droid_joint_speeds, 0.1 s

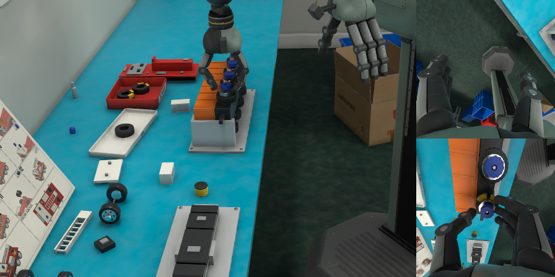R joints 115 26 -115 109 -70 17 16, 497 -117 160, 1 0 -100, -90 43 -1, 34, tips 0 -27 145, 23 24 147, 0 25 147, -23 24 146. L joints -27 137 50 124 -74 39 -109, 421 243 318, 0 0 -100, 0 -100 0, 126, tips 0 76 145, 23 -74 147, 0 -74 147, -23 -74 147. Torso joints 687. Base. Camera 1194 1143 808, -40 -78 -49, -87 49 -7

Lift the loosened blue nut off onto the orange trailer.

[-0.02, 0.04, 0.02, 0.03, 0.01, -0.03, 2.04, 0.73, 0.000, 0.000, 0.000, 0.000, 0.000, 0.000, 0.000, 0.000, 0.000, 0.000, 0.000, 0.000, -0.01, 0.00, 0.00, 0.00, 0.01, -0.01, 0.00, 0.00, 0.000, 0.000, 0.000, 0.000, 0.000, 0.000, 0.000, 0.000, 0.000, 0.000, 0.000, 0.000, 0.005, 0.000, 0.000, 0.00]
